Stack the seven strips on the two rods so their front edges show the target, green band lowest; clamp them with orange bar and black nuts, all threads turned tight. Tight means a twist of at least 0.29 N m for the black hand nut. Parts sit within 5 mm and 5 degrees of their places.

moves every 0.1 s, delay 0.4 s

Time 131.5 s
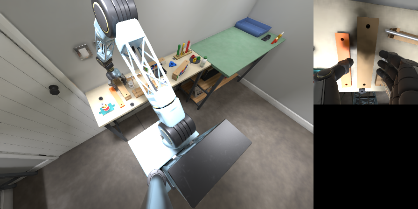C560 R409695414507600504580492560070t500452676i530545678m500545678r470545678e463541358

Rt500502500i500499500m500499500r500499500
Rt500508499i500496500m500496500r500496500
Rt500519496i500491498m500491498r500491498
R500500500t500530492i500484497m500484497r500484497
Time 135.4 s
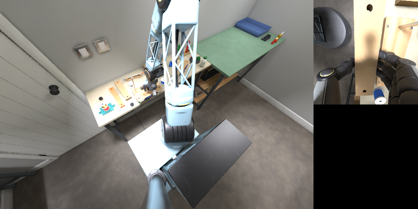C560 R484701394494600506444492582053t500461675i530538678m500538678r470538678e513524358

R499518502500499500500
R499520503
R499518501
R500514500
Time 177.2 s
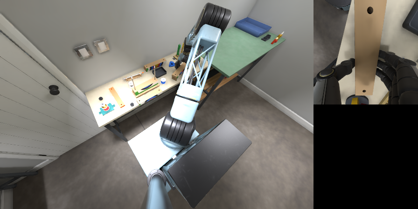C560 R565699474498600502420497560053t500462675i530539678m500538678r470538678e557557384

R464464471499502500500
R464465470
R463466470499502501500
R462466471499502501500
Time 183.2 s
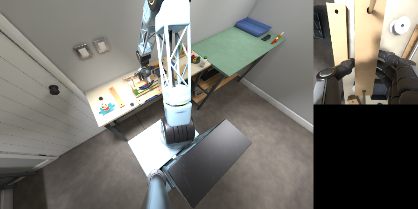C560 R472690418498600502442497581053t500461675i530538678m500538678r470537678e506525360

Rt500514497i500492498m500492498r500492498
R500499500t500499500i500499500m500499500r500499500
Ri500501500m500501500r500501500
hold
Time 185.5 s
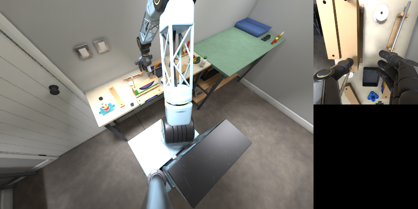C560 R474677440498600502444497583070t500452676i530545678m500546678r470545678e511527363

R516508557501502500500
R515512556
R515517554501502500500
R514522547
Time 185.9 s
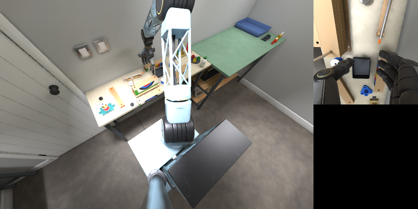C560 R480677463498600501446498584070t500452676i530545678m500546678r470545678e513539376

R511526536502501500500
R507525523502501500500
R503519510
R501511503
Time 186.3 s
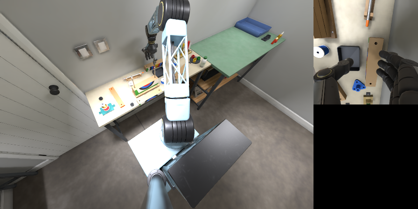C560 R486682486498600501448498585070t500452676i530545678m500546678r470545678e514555389

R500505500
hold
hold
hold
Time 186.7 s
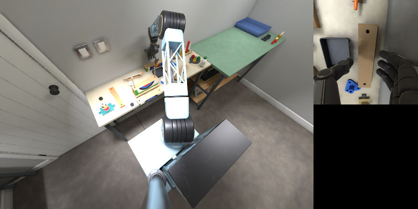C560 R489691497498600502449498586070t500452676i530545678m500546678r470545678e515568397

R503502502
R507506505
R514512509
R518516512
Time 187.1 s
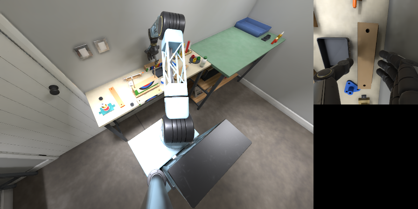C560 R489693497498600503449497586070t500452676i530545678m500546678r470545678e515568397

R516519510
R510521506t500502500i500498500m500498500r500498500
R504517503t500505500i500495500m500495500r500495500
R502512501t500509500i500491500m500492500r500491500
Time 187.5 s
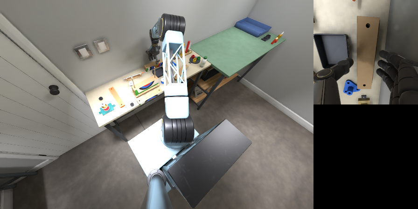C560 R493696500498600502449497586070t500452676i530545678m500546678r470545678e516571398

Rt500506500i500495500m500490500r500495500e503504502
Rt500505500i500495500m500495500r500495500
Rt500501500i500499500m500501500r500499500
Rt500512497i500494499m500496499r500494499
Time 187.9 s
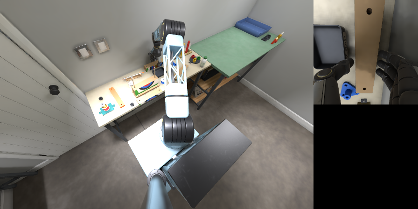C560 R497703502498600502449497586065t500454676i530543678m500543678r470543678e518577401

R499500500t500524494i500489498m500489498r500489498
Rt500532489i500484496m500484496r500484496
Rt500530490i500483496r500483496
Rt500530490i500482496m500483496r500482496
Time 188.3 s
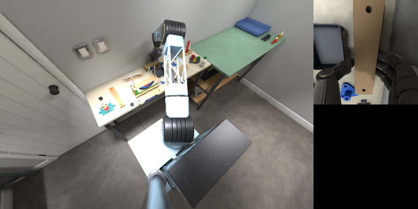C560 R497704502498600503449497586058t500458676i530539678m500539678r470538678e518578402

Rt500529491
R500496499m500483497
R500490498t500528492i500483497
R498479492
R495469482
R492461471t500528492m500484497r500484497
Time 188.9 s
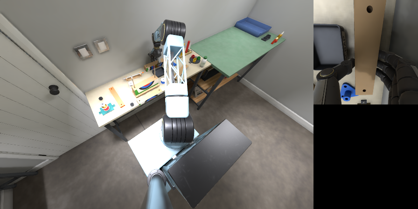C560 R497704502498600503449497586053t500461675i530538678m500538678r470538678e518578402

R489457463t500527492i500484497m500485497
R488458459
R488460457499499500500
R488461456t500526493i500485497r500485497
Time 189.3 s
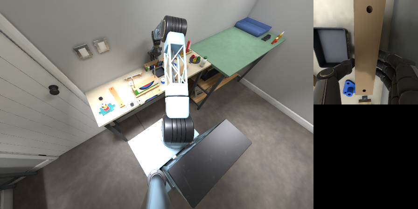C560 R496697499498600503449497586053t500461675i530538678m500538678r470538678e518571398

R487462455
R486463454
R486464454
R486463454
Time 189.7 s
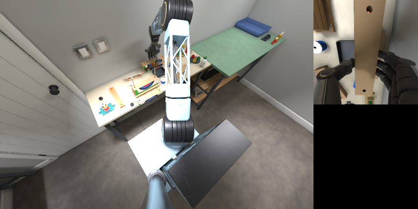C560 R491681483498600504448496586053t500461675i530538678m500538678r470538678e518550386

R486463453499499500500
R486464453e501468459
R486465453
R487467454498499500500
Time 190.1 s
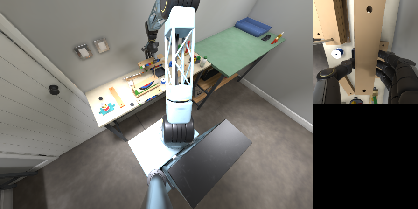C560 R486666465498600504448496585053t500461675i530538678m500538678r470538678e516533371

R486469454
R486474456499498500500
R487482459499498500500
R489493464499498500500
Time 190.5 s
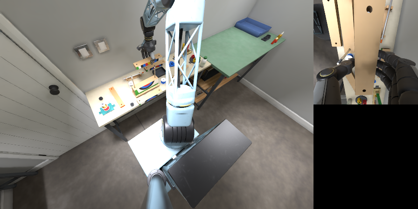C560 R481652447498600504447496585053t500461675i530538678m500538678r470538678e516520353

R490504468499498500500
R492511476499498500500
R495512486
R498510495499499500500
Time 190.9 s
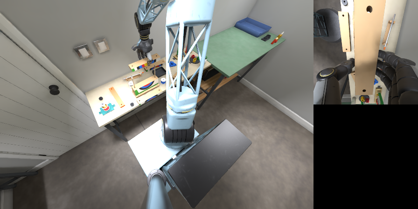C560 R476642429498600504445496584053t500461675i530538678m500538678r470538678e515511337

R500506499
hold
hold
hold
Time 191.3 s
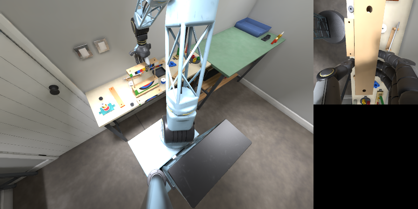C560 R473644419498600503443497582053t500461675i530538678m500538678r470538678e514509332

hold
hold
R500503500500500501500
R501506500500500502500
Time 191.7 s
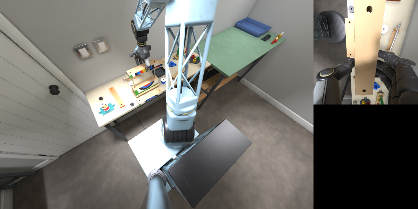C560 R473646418498600502443497582053t500461675i530538678m500538678r470538678e514509332

R501509500
R501509500
R499509500
R500508500
R500505499
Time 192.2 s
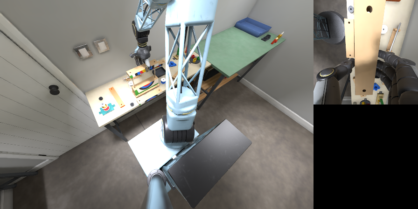C560 R473648419497600502443496582053t500461675i530538678m500538678r470538678e515509333

hold
hold
hold
hold
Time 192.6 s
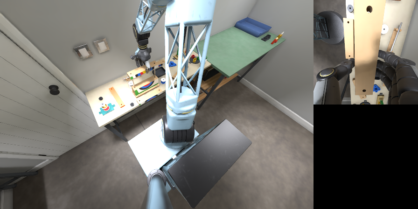C560 R473651419497600502443496582053t500461675i530538678m500538678r470538678e515510335

R500511500
R500520500
R500518500
hold
R501500499
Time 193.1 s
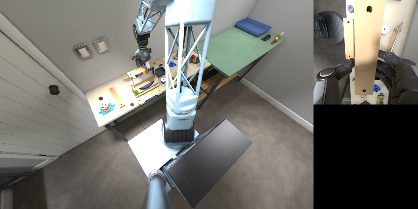C560 R473651419497600502443496582053t500461675i530538678m500538678r470538678e514510335

hold
hold
hold
R500506500
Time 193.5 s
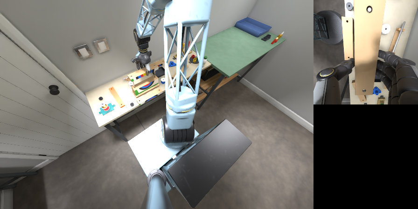C560 R473657418497600502443496582053t500461675i530538678m500538678r470538678e514512339

R500514500
R500528500
R500537500
R500544499
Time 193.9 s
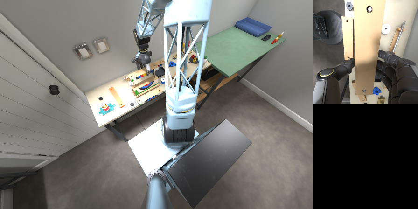C560 R473657419497600502443496582053t500461675i530538678m500538678r470538678e514512339

R500543500
R500536500
R500527500
R500518499
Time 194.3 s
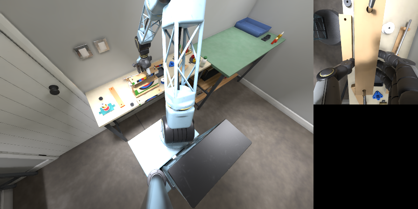C560 R473669418497600502443496582053t500461675i530538678m500538678r470538678e512515345

R500512499
R501506500
R500502500
hold
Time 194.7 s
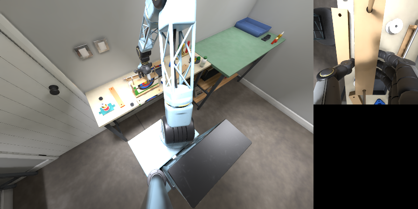C560 R473683419497600502443496582053t500461675i530538678m500538678r470538678e509522355

hold
hold
R500499500t500513498i500492499m500493499r500492499
Rt500501500i500499500m500499500r500499500
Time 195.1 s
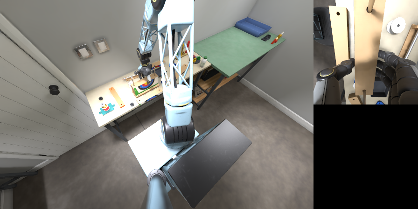C560 R473685418497600502443496582053t500461675i530538678m500538678r470538678e509523357

R500499500t500499500i500501500m500501500r500501500
hold
Rt500500499i500501500m500501500r500501500
R500499500i500501500m500501500r500501500
Rt500496500i500506500m500505500r500505500
Rt500493500i500507500m500507500r500507500
Rm500506500r500506500
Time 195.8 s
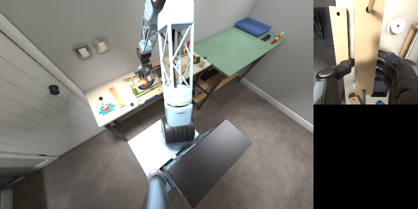C560 R473685418497600502443496582058t500458676i530539678m500539678r470539678e509523357

Rt500496500i500503500m500503500
Rr500501500
R500497500t500497501i500502500m500503500r500503500
R500491500e506497496
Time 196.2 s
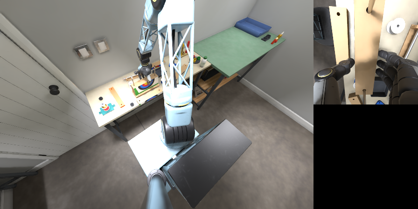C560 R473685418496600502443496582066t500454675i530545678m500544678r470544678e509523357

R501483505t500498500
R501475512t500499500
R501474524
R501480538501501500500
